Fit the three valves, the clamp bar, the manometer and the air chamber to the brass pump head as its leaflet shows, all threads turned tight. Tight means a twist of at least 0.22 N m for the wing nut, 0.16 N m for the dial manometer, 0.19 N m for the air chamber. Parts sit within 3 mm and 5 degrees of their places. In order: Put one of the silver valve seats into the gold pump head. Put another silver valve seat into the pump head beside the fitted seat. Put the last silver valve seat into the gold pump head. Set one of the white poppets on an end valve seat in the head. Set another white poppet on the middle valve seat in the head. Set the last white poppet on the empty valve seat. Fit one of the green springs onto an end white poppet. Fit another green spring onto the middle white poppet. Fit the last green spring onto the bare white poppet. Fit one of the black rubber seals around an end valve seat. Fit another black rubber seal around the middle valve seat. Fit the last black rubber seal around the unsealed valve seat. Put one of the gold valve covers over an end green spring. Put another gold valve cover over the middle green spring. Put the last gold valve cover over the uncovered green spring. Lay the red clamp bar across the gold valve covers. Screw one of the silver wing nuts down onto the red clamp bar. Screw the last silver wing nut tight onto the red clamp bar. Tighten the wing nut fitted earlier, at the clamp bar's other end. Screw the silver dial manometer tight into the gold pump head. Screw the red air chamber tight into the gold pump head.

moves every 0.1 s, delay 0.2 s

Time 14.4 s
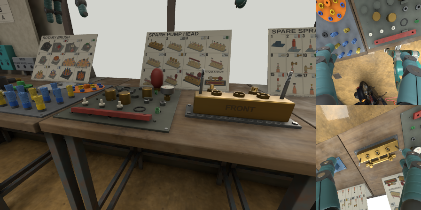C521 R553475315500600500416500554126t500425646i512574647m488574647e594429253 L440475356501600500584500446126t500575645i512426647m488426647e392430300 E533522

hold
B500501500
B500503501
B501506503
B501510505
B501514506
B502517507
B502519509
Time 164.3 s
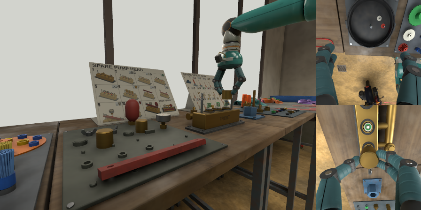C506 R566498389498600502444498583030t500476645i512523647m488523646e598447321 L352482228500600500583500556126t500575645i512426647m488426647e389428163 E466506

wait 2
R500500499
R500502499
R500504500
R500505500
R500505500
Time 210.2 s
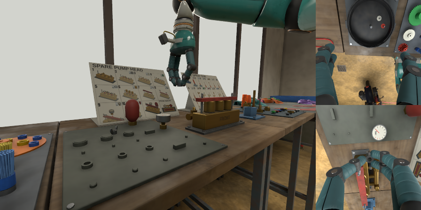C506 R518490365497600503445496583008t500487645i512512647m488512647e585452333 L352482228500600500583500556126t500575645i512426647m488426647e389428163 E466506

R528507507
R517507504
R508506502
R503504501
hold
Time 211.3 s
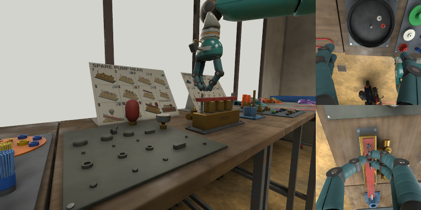C506 R538493370497600503444496583008t500487645i512512647m488512647e597447322 L352482228500600500583500556126t500575645i512426647m488426647e389428163 E466506

R496500497
R496500497
R496500498
R497501498
R498501498
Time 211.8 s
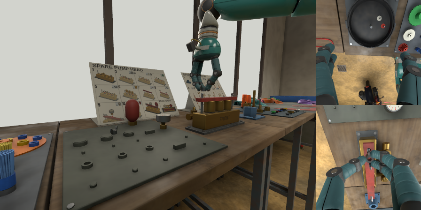C506 R535494368497600503444496583008t500487645i512512647m488512647e596448322 L352482228500600500583500556126t500575645i512426647m488426647e389428163 E466506

R498501499
R499501499
R499503500
R500504500
R500505500
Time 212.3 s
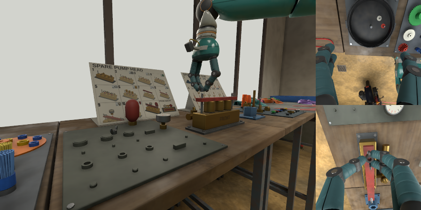C506 R534494367497600503444496583008t500487645i512512647m488512647e596448323 L352482228500600500583500556126t500575645i512426647m488426647e389428163 E466506

R501505500
R500505500
R500505500
R500505500
R500504500
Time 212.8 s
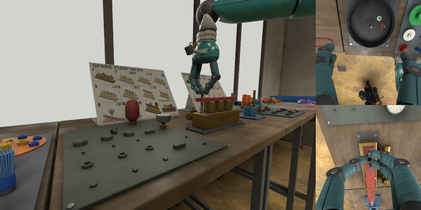C506 R534496367497600503444496583008t500487645i512512647m488512647e596448323 L352482228500600500583500556126t500575645i512426647m488426647e389428163 E466506

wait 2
Rt500505499i500497499m500497499
Rt500502500i500499500m500499500
Rt500499500i500501500m500501500
Rt500498500i500502500m500502500
Rt500497500i500504500m500504500
Rt500496500i500505500m500505500
Rt500488500i500512500m500513500
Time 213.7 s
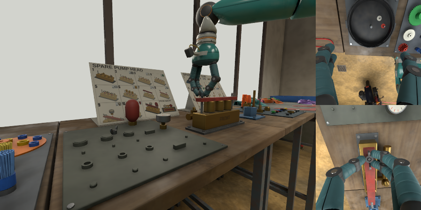C506 R534498367497600503444496583010t500485646i512513647m488512647e597448323 L352482228500600500583500556126t500575645i512426647m488426647e389428163 E466506

Rt500490500m500511500
Rm500508500
hold
hold
hold
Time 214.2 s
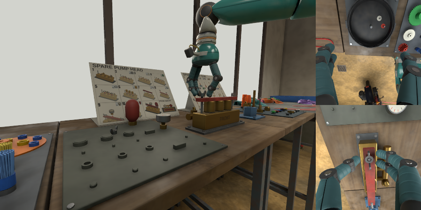C506 R534498367497600503444496583033t500474646i512524647m488524647e597448323 L352482228500600500583500556126t500575645i512426647m488426647e389428163 E466506

R498500500
R488498502498499499500
R478496506497499498500e479508521
R477497512498499498500e475509523
R484499517499498499500
R496501519500497500500
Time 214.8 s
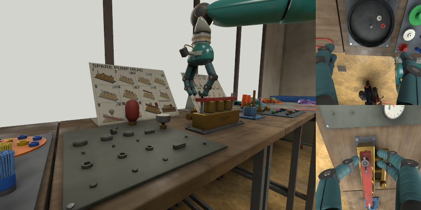C506 R529497368499600501444499583035t500474646i512525647m488525647e592450327 L352482228500600500583500556126t500575645i512426647m488426647e388428163 E466506

R505500520501497500500t500504499
R516501515501497500500
R523501507500496500500t500503499
R522501495500495500500
R516501484500495500500
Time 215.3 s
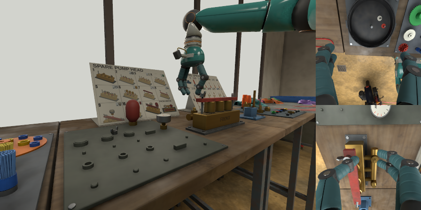C505 R534502374499600500439500579035t500474646i512525647m488525647e594458331 L361487223500600500582500557126t500575645i512426647m488426647e398433158 E466506

R506501478500494500500
R495501477500494500500t500496501
R485501484500494500500t500495501
R478500492500494500500t500495501
R477500503500493500500
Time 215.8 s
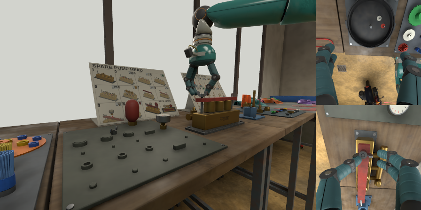C505 R540502369499600500432499574031t500478644i512525647m488525647e600455325 L361487223500600500582500557126t500575645i512426647m488426647e398433158 E466506

R482500513500493500500
R493501519500493500500
R503501520500493500500t500505500
R516501516501492500500t500505500
R522501507500492500500
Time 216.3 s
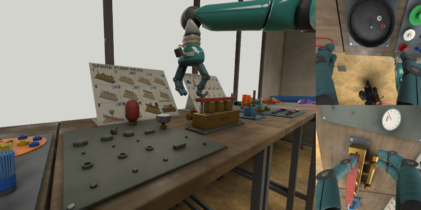C505 R530502369499600500423500564039t500469646i512525647m488525647e593458331 L360487223500600500582500557126t500575645i512426647m488426647e398433158 E466506

R522501495500492500500t500502500
R516501484500492500500t500499500
R506501478500491500500t500497500
R496501477500492500500t500495501
R485500483500492500500
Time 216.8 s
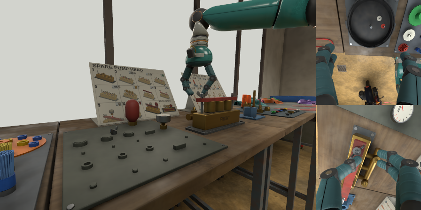C505 R539503371500600500415500553031t500478645i512525647m488525647e598456327 L361487223500600500582500557126t500575645i512426647m488426647e398433158 E466506

R479500491500492500500t500497501
R478500502500492500500t500499500
R482500512500492500500t500501499
R492500519500493500500t500504499
R504501522500493501500t500506499
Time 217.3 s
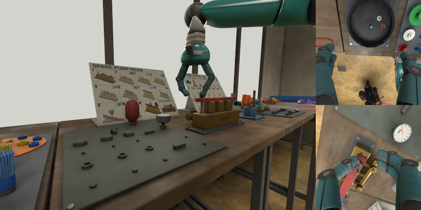C505 R532503364500600500408500539039t500469647i512525647m488525647e596457328 L361487223500600500582500557126t500575645i512426647m488426647e398433158 E466506

R516501518501493500500t500504499
R521501508501492500500
R522501495500493500500
R518501485500494500500t500497501
R508501479500494500500
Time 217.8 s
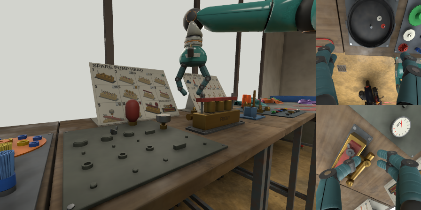C505 R534503371499600500403499526031t500477644i512525647m488525647e595458330 L361487223500600500582500557126t500575645i512426647m488426647e398433158 E466506

R497500477500494500500t500495502
R486500482500494500500t500496501
R479500491499495500500
R479501503499495500500e485507514
R483501513500496500500e483505514
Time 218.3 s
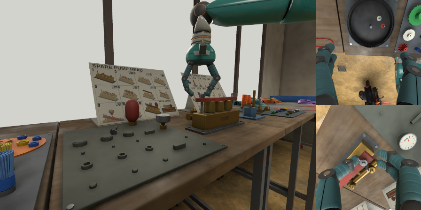C505 R536503362499600501401499515037t500472646i512525647m488525647e600455325 L361487223500600500582500557126t500575645i512426647m488426647e398433158 E466506

R493500519501497500500t500504500
R504501524501497500500t500504499
R514501518500497500500t500503500
R521501510500497500500t500501500
R522501497
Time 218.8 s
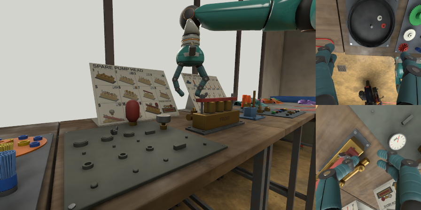C505 R530503368500600500400500508035t500474646i512525647m488525647e594458331 L361487223500600500582500557126t500575645i512426647m488426647e398433159 E466506

R519501489t500496501
R512501490t500495501
R505501495500500500500t500495501
Rt500496500
hold
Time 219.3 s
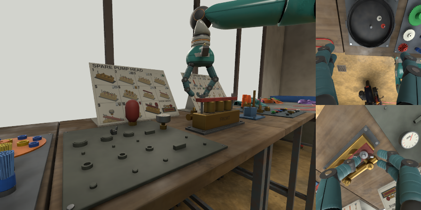C505 R538503367500600500400500505033t500476645i512525647m488525647e600456325 L361487223500600500582500557126t500575645i512426647m488426647e398433158 E466506

R501499500500503500500t500499500i500499500m500499500
R503499500500520500500t500505499i500496499m500497499
R504499501500539500500t500510498i500493498m500493498
R504499500500548500500t500517495i500488497m500488497
R504499499500548500500t500517494i500488496m500488496
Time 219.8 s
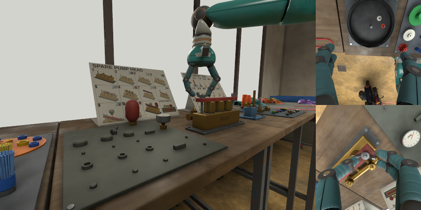C505 R539503367500600500401500517034t500474645i512524647m488524647e600455325 L361487223500600500582500557126t500575645i512426647m488426647e398433158 E466506

R504499498500549500500t500516494i500488497m500489497
R503499497500549500500t500507498i500493498m500494499
R502499497500549500500t500499502i500499501m500501502
R501499497501549500500t500496502i500501501m500504502
R501500497500549500500t500497502i500500501m500503502
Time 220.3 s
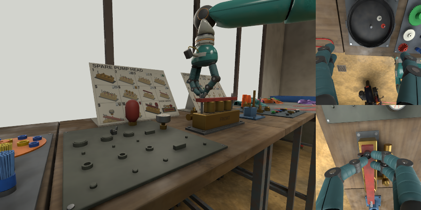C505 R541503366500600500451500587003t500491640i512512644m488510643e602454323 L361487223500600500582500557126t500575645i512426647m488426647e398433158 E466506

R500500496500549501500t500496502i500501501
R500500497500550500500t500495503m500502501
R499500497500547500500i500502501
R499500498500536500500
R499501499500524500500t500496502
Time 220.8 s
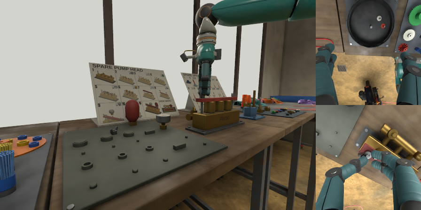C505 R542503365499600500539500592007t500490642i512513645m488513645e603454322 L361487223500600500582500557126t500575645i512426647m488426647e398433158 E466506

R499501499500515500500m500501501
R499500499500511500500t500496501i500502501
R500500500500506500500m500501501
Rt500497501
Rm500501500
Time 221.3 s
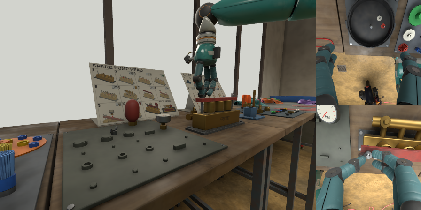C505 R541503364499600500574500567012t500486644i512515646m488515646e603454322 L361487223500600500582500557126t500575645i512426647m488426647e398433158 E466506

Ri500501500
R500500500500499500500
R500500500500496500500t500498500i500502500m500501500
R500499500500492500500t500496500i500504500m500503500
R500493500t500496500i500504500m500504500
R499486500500497500500t500497500
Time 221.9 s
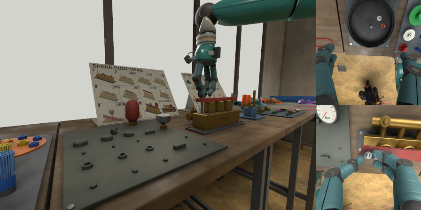C505 R541503364499600500573500569017t500483645i512516646m488517646e603454322 L361487223500600500582500557126t500575645i512426647m488426647e398433158 E466506

R494484499500495500500
R486487498500490500500t500498500i500503500m500502500
R474492495500482500500e483504515
R463496493501474499500
R455499492501466500500
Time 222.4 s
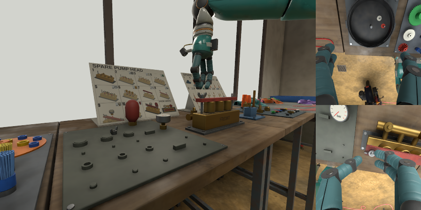C505 R537497364499600500562501578025t500478645i512520646m488521646e601455324 L361487223500600500582500557126t500575645i512426647m488426647e398433158 E466506

R451502491500460500500
R451503491500457500500
R453503491501456500500
R455504492501457500500
R456506491501457500500
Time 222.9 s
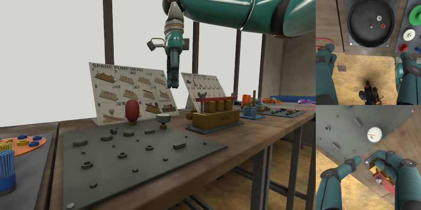C506 R506491361500600501499499600027t500478645i512522646m488521646e577455338 L352482228500600500583500556126t500575645i512426647m488426647e389428163 E466506

R456508491501456501500e464502510
R456510492500456501500e466499507
R455513492500456501500e464504507
R455519492500457501500e461512506
R459525493501460501500e465516504
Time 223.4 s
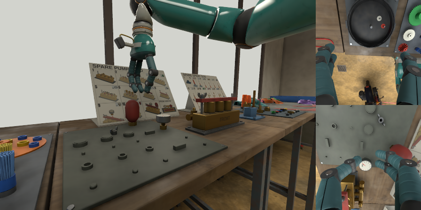C505 R489501354498600501426498567027t500478645i512522646m488521646e563463343 L361488223500600500582500557126t500575645i512426647m488426647e398433158 E466506

R466531493501465501500e473517502
R477532495500474501500e482516501
R488530497500483501500e491514501
R495522499
R499512500500498500500
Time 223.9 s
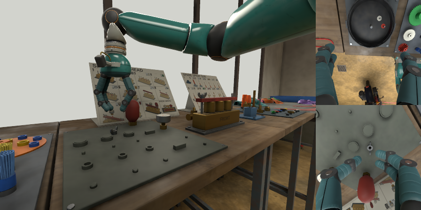C505 R471516350497600500401497511027t500478645i512522646m488521646e547471345 L361488223500600500582500557126t500575645i512426647m488426647e398433158 E466506

R500505500
R501502500
hold
hold
R500505501t500503500i500497500m500497500
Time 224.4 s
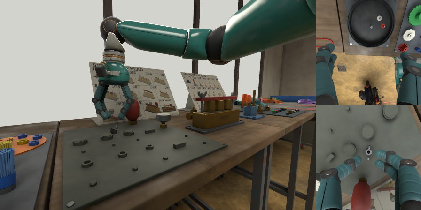C506 R464515353497600500400497508027t500478645i512522646m488521646e540468347 L352481228500600500583500556126t500575645i512426647m488426647e389428163 E466506

R500510501500499500500t500502500i500499500m500499500
R500515501500498500500t500505498i500497499m500496499
R500517500500498501500t500501500i500501500m500499500
R500517500t500503500i500498500m500497500
R500514500t500499501i500499501m500500501
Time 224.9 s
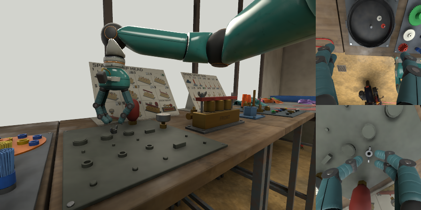C506 R464519354496600500400496506022t500481644i512520646m488519646e540470347 L352482228500600500583500556126t500575645i512426647m488426647e389428163 E466506

R500510500t500501500i500499500m500499500
R500506500t500504499i500496499m500496499
R500503500t500499500i500499500m500501500
Rm500501501
Rt500497501m500502501
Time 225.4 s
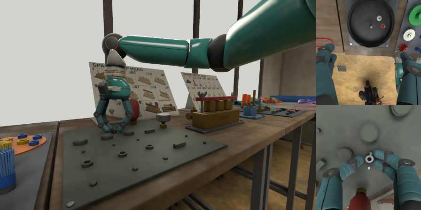C506 R464525354496600500400496506017t500483645i512518646m488517646e541473347 L352482228500600500583500556126t500575645i512426647m488426647e389428163 E466506

Rt500503501i500496501m500496500
Rt500503501m500494500
Rt500504500
Rt500505500i500494500m500495500
Rt500505500i500494500m500494500
Rt500502500i500494499
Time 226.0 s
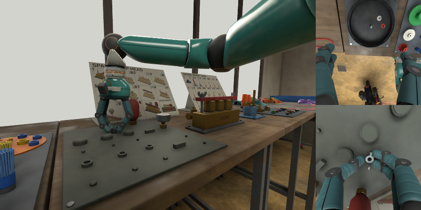C506 R464525354496600500400496506012t500485645i512514647m488513647e541473347 L352482228500600500583500556126t500575645i512426647m488426647e389428163 E466506

Rt500502499i500498499m500498499
Rt500505497i500496497m500496497
Rt500507497i500495497
Rt500508497m500495498
Rt500507498m500496499
hold
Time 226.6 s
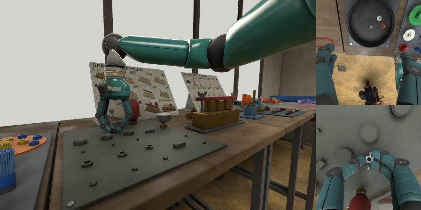C506 R464525354496600500400496506008t500487645i512512646m488510646e541473347 L352482228500600500583500556126t500575645i512426647m488426647e389428163 E466506

hold
R500494500
R500487501
R503476502500502500500
R508468503500504500500
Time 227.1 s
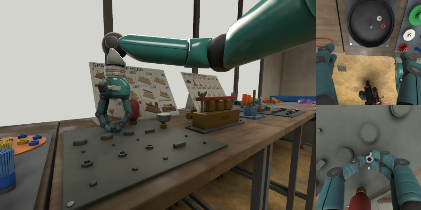C506 R464523354496600500400496506007t500487645i512512646m488511647e541473347 L352482228500600500583500556126t500575645i512426647m488426647e389428163 E466506

R519462507500506500500t500505498i500495499e516478499
R530460511500508500500t500504498m500497499
R543463517500511500500
R552470520500513499500
R557475522500513500500i500496498
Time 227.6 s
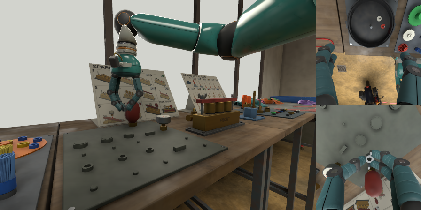C505 R481512354495600500401495515008t500487645i512512647m488511647e554470345 L361488223500600500582500557126t500575645i512426647m488426647e398433158 E466506

R559480522500514500500
R560485522500515499500
R560487523500515499500
R560490524500515500500
R561492524500515500500
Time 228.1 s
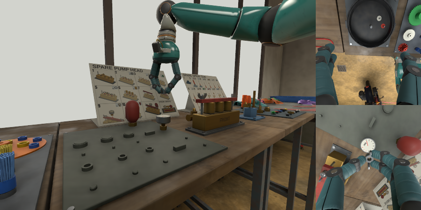C505 R512500367496600502409496540008t500487645i512512647m488511647e578463339 L361488223500600500582500557126t500575645i512426647m488426647e398433158 E466506

R562494524500515500500
R561495524500515500500
R560496523500515499500
R561497523500514499500
R561498524500513500500
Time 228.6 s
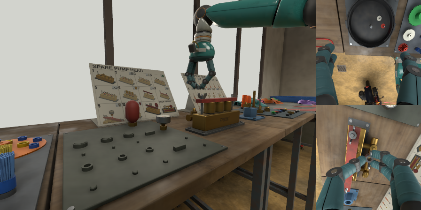C505 R544496380496600502423495564008t500487645i512512647m488511647e597457328 L361488223500600500582500557126t500575645i512426647m488426647e398433158 E466506

R560499523500512500500
R554501521500510499500
R545503518501507499500t500506498i500495499m500496499
R534506513501505499500
R523507509500503499500
